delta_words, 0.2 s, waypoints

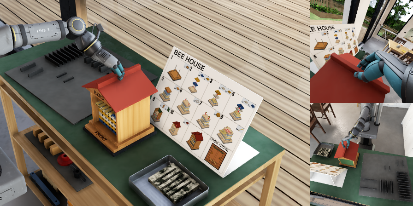R -117 875 1315, 30 92 25, 69 -3 -72, 10, tips 13 28 104, 18 50 105, 3 50 105. Base. Camera 1131, 0 60 80, 100 -1 0

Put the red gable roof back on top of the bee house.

R right 0 tipaway 0 open 3t500499500i499502500m500502500 B500500500
